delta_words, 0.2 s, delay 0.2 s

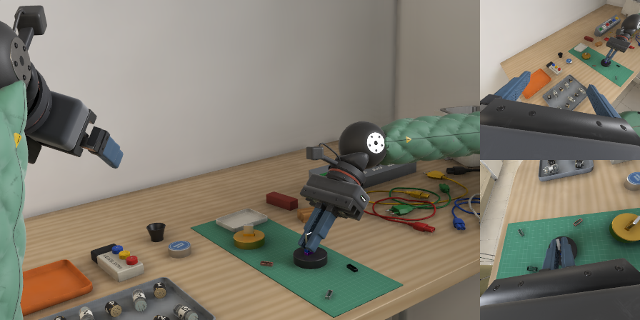R 97 428 908, -55 68 -49, -66 0 75, 7. L -209 157 635, 4 53 85, 93 29 -22, 110. Camera 467, -2 29 96, 100 5 0

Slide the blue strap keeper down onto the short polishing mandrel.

R up 15 close 1 L right 0 tipaway 0
